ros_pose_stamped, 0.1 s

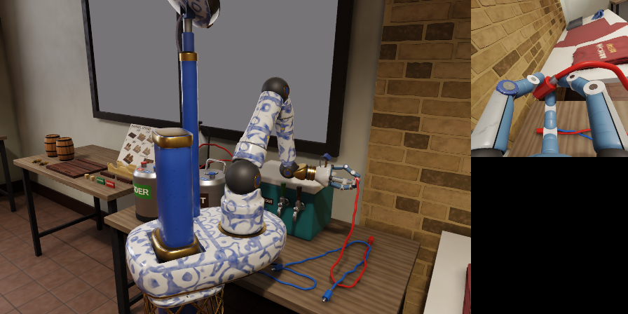R 528 -10 344, 75 -66 -8, -45 -41 -79, 22, tips 0 -17 149, 14 12 147, -17 12 148. Base. Camera -382 -878 752, 41 87 -26, 91 -43 1
pose: {position: {x: 0.5284, y: -0.0104, z: 0.3441}, orientation: {x: -0.498, y: 0.538, z: -0.677, w: 0.067}}
gripper: {position: 0.0218}
thumb: {thumb_x: 0.0000, thumb_y: -0.0169, thumb_z: 0.1489}
index: {index_x: 0.0143, index_y: 0.0124, index_z: 0.1468}
middle: {middle_x: -0.0171, middle_y: 0.0120, middle_z: 0.1478}
base: {forward: 0.0000, left: 0.0000, turn_left: 0.000}

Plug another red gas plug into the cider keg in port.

pose: {position: {x: 0.5284, y: -0.0104, z: 0.3443}, orientation: {x: -0.499, y: 0.537, z: -0.677, w: 0.066}}
gripper: {position: 0.0208}
thumb: {thumb_x: 0.0000, thumb_y: 0.0203, thumb_z: 0.1242}
index: {index_x: 0.0189, index_y: -0.0095, index_z: 0.1424}
middle: {middle_x: -0.0101, middle_y: -0.0093, middle_z: 0.1402}
base: {forward: -0.0001, left: 0.0001, turn_left: 0.000}
